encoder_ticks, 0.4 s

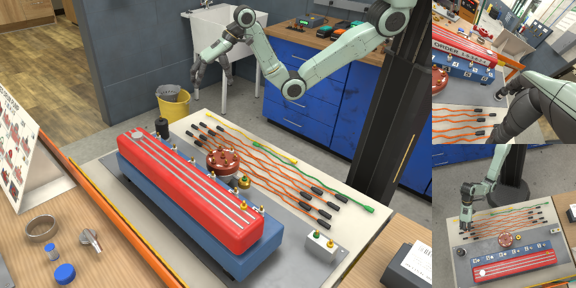R joints 13 44 105 9 -113 -7, 707 -101 1082, 0 0 -100, 100 0 0, 115, tips 19 -13 148, 27 125 149, 5 126 150, -16 126 145. Torso joints 586. Base. Camera 982 1008 1618, -20 -78 -59, -97 25 -1
2201,2554,3243,2147,762,1964,115,19,-13,148,27,125,149,5,126,150,-16,126,145,586,0,0,2048

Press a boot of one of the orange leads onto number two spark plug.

2201,2563,3243,2148,753,1966,115,19,-13,148,27,125,149,5,126,150,-16,126,145,568,0,0,2048
